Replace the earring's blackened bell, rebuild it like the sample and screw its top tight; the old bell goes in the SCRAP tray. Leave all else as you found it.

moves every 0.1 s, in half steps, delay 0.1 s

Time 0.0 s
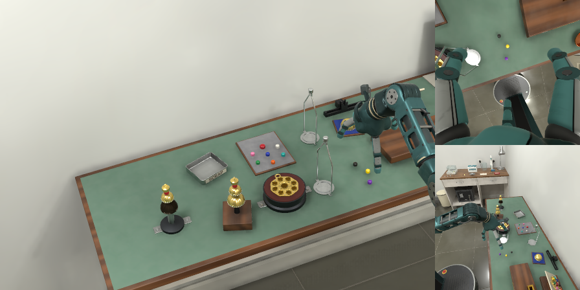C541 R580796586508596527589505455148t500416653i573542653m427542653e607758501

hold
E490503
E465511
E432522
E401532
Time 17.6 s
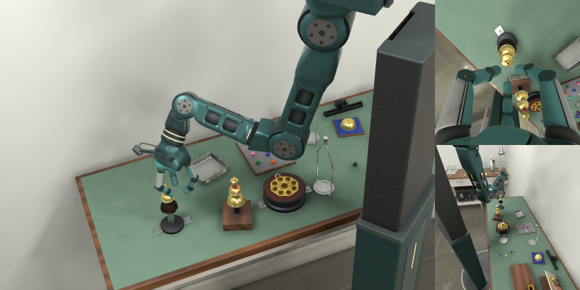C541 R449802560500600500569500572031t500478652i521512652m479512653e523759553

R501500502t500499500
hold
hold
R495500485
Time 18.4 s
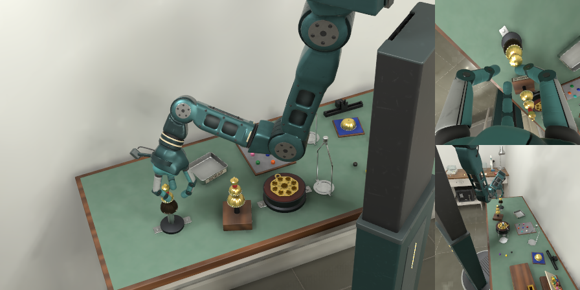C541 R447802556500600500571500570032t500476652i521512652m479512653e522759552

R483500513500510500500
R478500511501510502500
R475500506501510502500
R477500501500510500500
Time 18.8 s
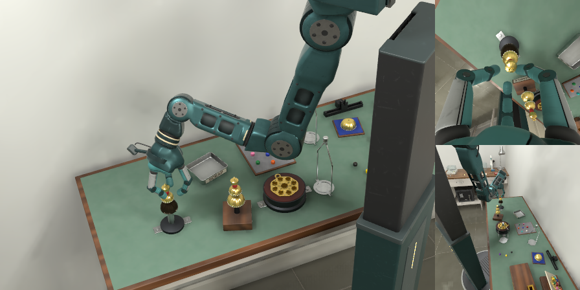C541 R444802559500600500576500564033t500476652i522513653m479512653e520758553

R480500496500510500500
R483500493500510500500
R486500489498510501500i497498499
R490500486498510501500i496498499
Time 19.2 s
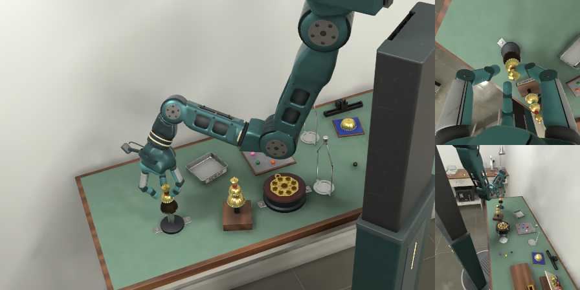C541 R440802558500600501581499558034t500476652i524514653m479512653e517758553

R490500482500510500500
R488500481500510500500i495497498
R486500488500510500500i494497498
R478500517500510500500i495497498
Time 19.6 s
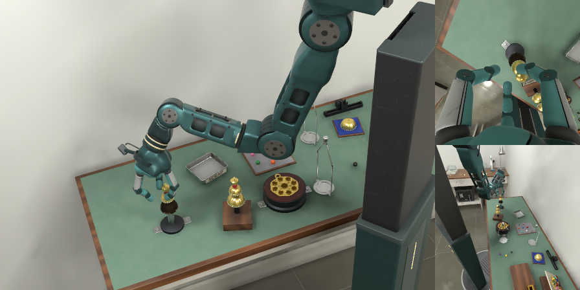C541 R437802555500600500585500552033t500476652i523513653m479512653e516757552

R472500546500510500500i499500500
R488500543500510500500i502501501
R509500522500510500500
R521500506500510500500
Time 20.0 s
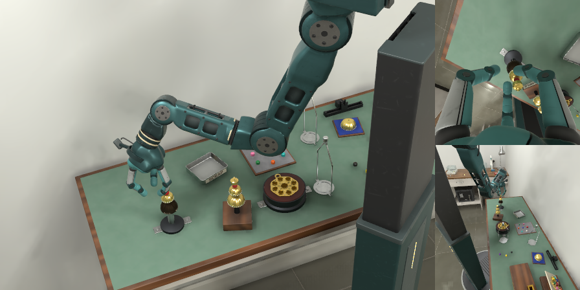C541 R433802561500600500589500546031t500476652i519511652m479512653e512756554

R523500501502512499500
R525500505502510499500
R522500512500510500500
R518502518500510500500
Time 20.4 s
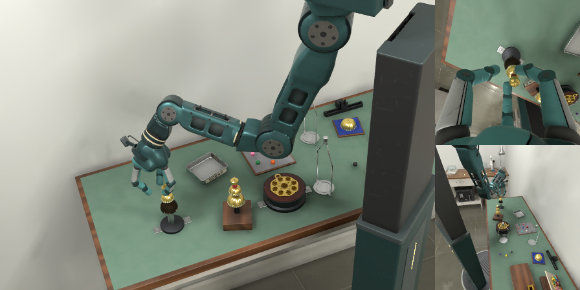C541 R436802561500600500592500538032t500476652i521512653m478513653e516757554

R512502517502510499500
R507500517502510499500m503498499
R503500516500510500500m504498499
R499500519501510502500m505497498
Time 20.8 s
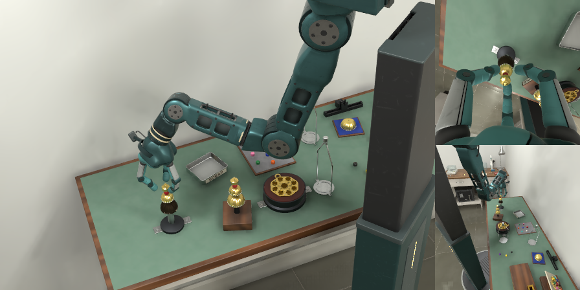C541 R440802565500600500595500531034t500476652i521512653m476514653e519758553

R496500520501510502500
R496500522500510500500m507496498
R500500521500510500500m507496498
R512500507500510500500m506497498
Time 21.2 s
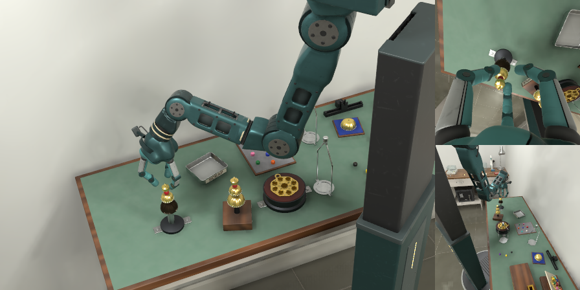C541 R440802569500600500597500524033t500476652i521512653m477513653e519758554

R527500492500510500500m501500500
R522500491502510499500m498501501
R512498498502510499500m497502501
R502498501500506500500
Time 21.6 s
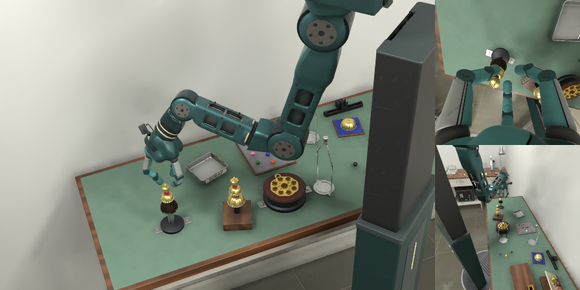C541 R443802569500600500598500517029t500476652i521512653m482510652e523759553

hold
R498502501
hold
R501500498
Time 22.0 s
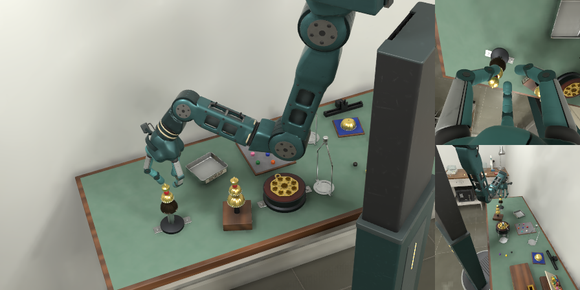C541 R444802569500600500599500514032t500476652i521512653m479512652e523759553

R495500485
R492500473
R496498474
R504500478
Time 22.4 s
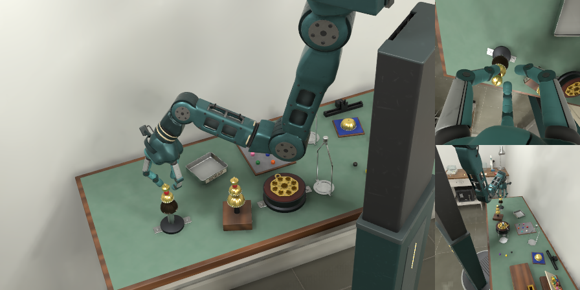C541 R443802566500600500599500514032t500476652i521512653m479512652e523759552

R505500482
R504500486
R504500486
R506500486t500503500
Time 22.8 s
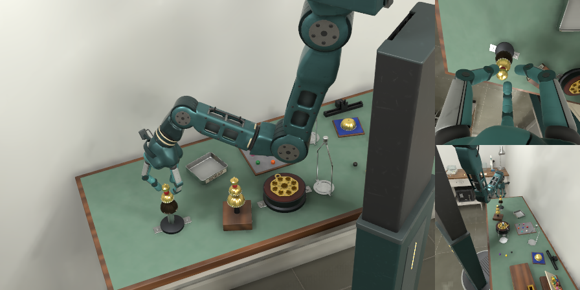C541 R443802562500600500599500514033t500474653i521512653m479512652e524760551

R503502482t500503499
R499502484t500504499
R493500496
R488498510500502500500t500501500
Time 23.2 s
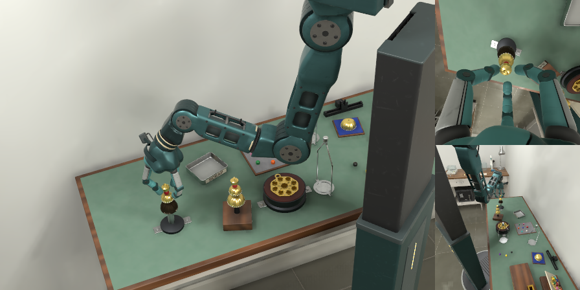C541 R444802559500600500599500514031t500476652i521512653m479512652e524760550

R486498515500508500500t500499500
R488500514500514500500
R492500509500514500500
R497500503500510500500
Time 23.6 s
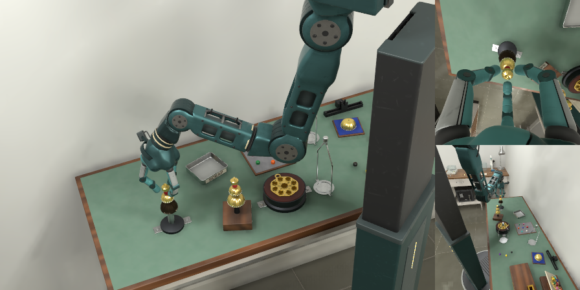C541 R441802561500600500600500508031t500476652i521512653m479512652e522759551

R499500498500506500500
hold
hold
hold
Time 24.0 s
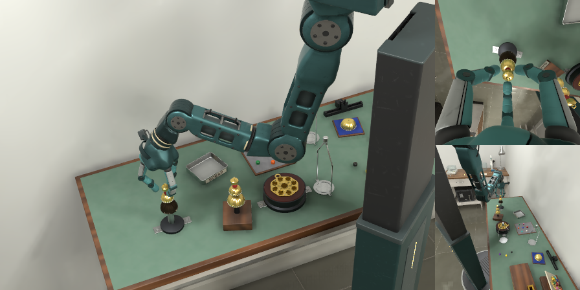C541 R441802561500600500600500503031t500476652i521512653m479512652e521759551

R501500502t500504500i495497500m504498500
hold
R500498500500498500500t500504500m504498500
R500498500500496500500t500504500i495497500m504498500
R500500500501490502500t500504500i495497500m504498500
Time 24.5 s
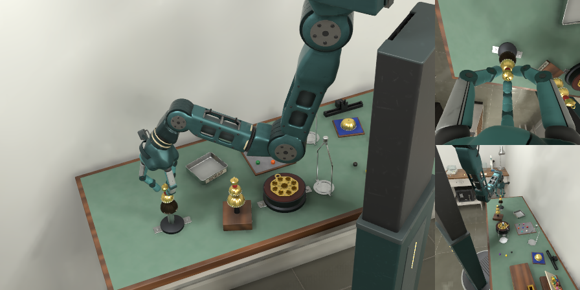C541 R441802561500600500600500504023t500480652i516509653m483510652e522759551

R500500500500478500500t500504500i495497500m504498500
R500500500500444500500t500504500i500500499m501500500
R500502500500410500500t500502499i495497497m504498498
R500502500500394500500t500505498i491495495m508496496
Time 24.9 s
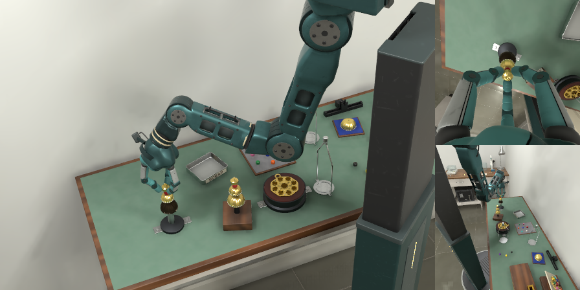C541 R441802562500600501594500534018t500483653i515509653m484509653e521759552

R500500500500400500500t500507496i487493493m510494494
R498498501498436501500i488493494
R498496501m509495495
R500494500t500505498i491495496m508496497
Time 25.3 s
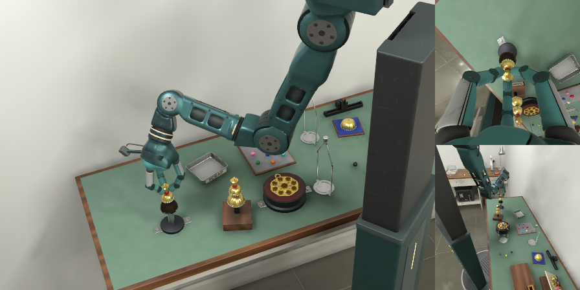C541 R441802562500600500560500580016t500484652i514508653m486508652e514756556

R500494500t500504498i492495496m506497497
hold
hold
hold
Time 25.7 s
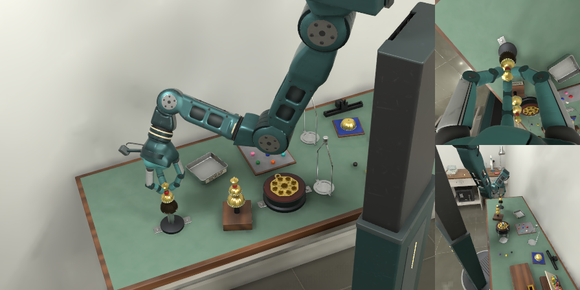C541 R441801561500600500560500580016t500483652i514508653m485508652e513756556

hold
R500486500
R500472494
R495470470
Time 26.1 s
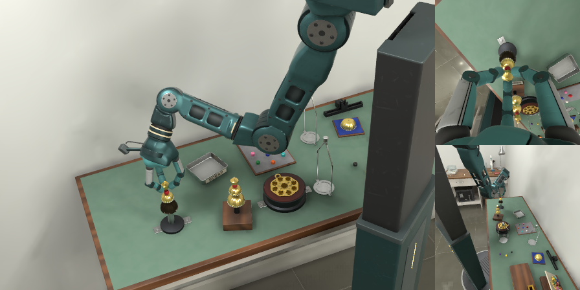C541 R441800562500600500560500580016t500483652i514508653m485508652e513756556

R488478441
R483492417
R482510405500502500500
R485542417
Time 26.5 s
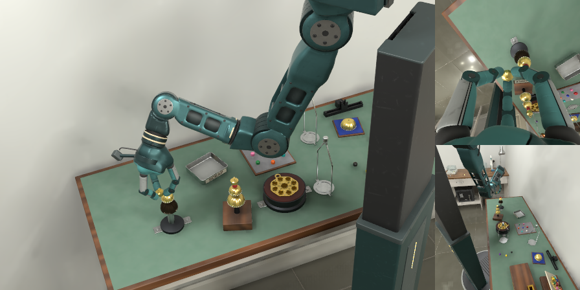C541 R438795548500600500560500580016t500483652i514508653m485508652e512756553

R490570438500502500500
R496590466500502500500t500506498i491494496m508496497
R498600486t500506497i490494495m509495496
R501602496498502501500t500507497i489494495
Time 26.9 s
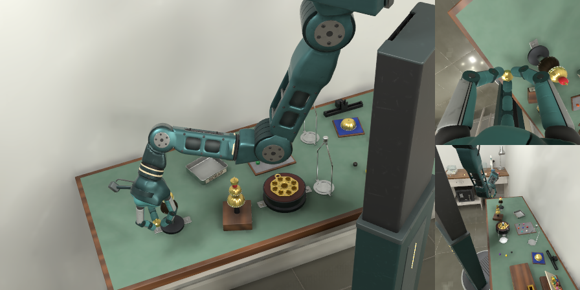C541 R436811536501600501562499579016t500484652i514508653m485508652e512756548

R500596500
R501580502501502502500m509495495
R501560502
R500538500
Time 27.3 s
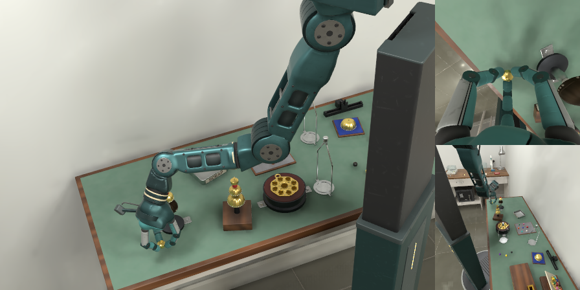C541 R436830536501600501563499578016t500484652i514508653m486508652e511756548

R500524500t500505497i491495495m508496496
R502518499t500504498i492495496m506497497
R500516500
hold
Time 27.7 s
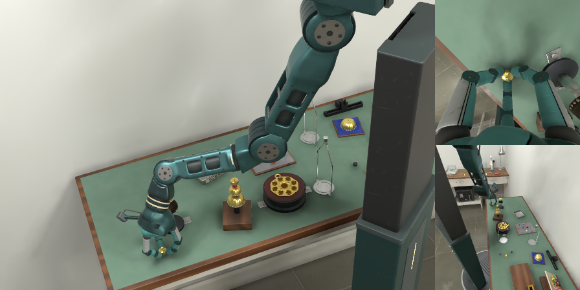C541 R436836536500600501563499578016t500483652i514508653m485508652e509755548

R500502500
hold
Rt500505498m508496497
Rt500504498i493496497m506497497
R500502500t500501499i498499499m502499499
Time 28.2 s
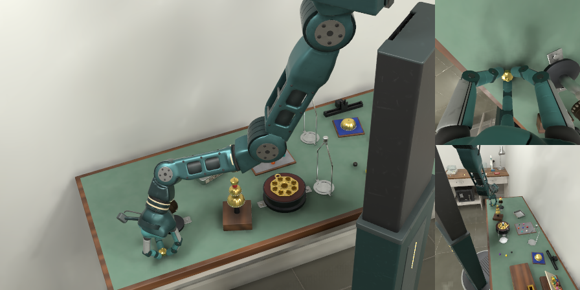C541 R436836536500600501563500578016t500483652i514508653m485508652e509755548

Rt500499500i501500500m499500500
Rt500499500i501501500m499501500
Rt500498500i502501500m498501500
Rt500498500i503502500m497502500
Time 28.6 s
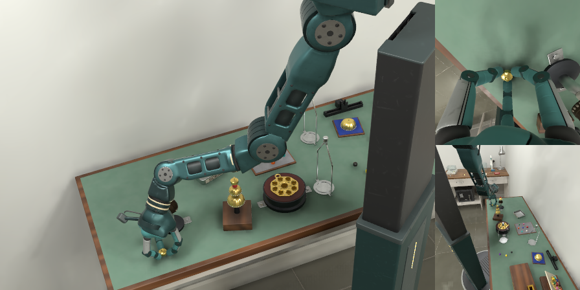C541 R436836536500600501563500578018t500482652i514508652m485509652e509755548

Rt500494500i507504500m494503500
R501498502t500493500i509505500m493504500
R500494500t500493501i508505501m494504501
R500482500t500498501i503502501m498501501
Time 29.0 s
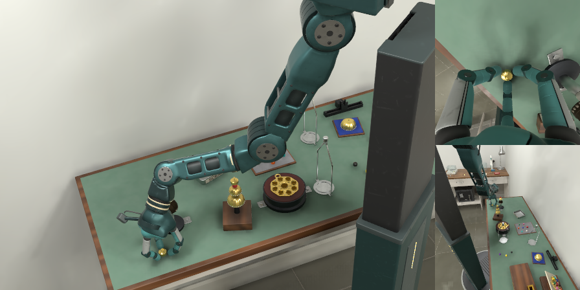C541 R436836536500600501563500578029t500477652i519511652m480511652e509755548

R500466500t500501500
R500442500t500502500i498499500
R500420500500502500500
R500404500500504500500
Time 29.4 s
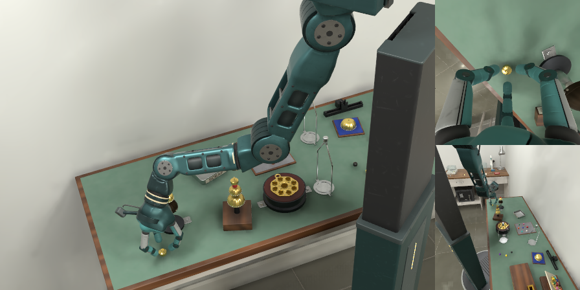C541 R436831536500600501563500578035t500475652i523513653m478513653e512756548

R502396501499504498500
R502394512499504498500
R502400529500504500500
R509422556500504500500
